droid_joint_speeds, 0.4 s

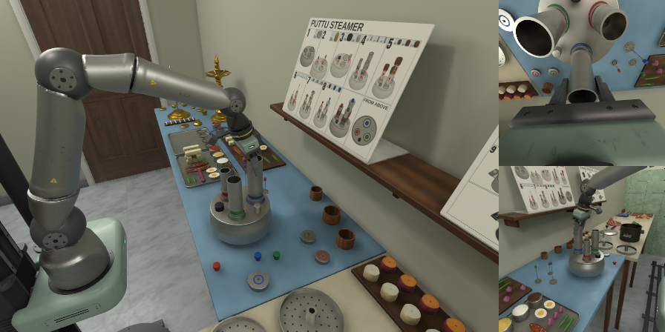R joints -1 16 1 99 -1 51 3, 580 16 1070, 26 0 -97, 0 100 0, 49. Torso joints 493. Base. Camera 320 -647 1510, 30 80 -52, 93 -37 -4

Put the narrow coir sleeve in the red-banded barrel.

[0.00, -0.01, 0.00, -0.01, 0.00, 0.02, 0.00, 0.41, 0.000, 0.000, 0.000, 0.000]
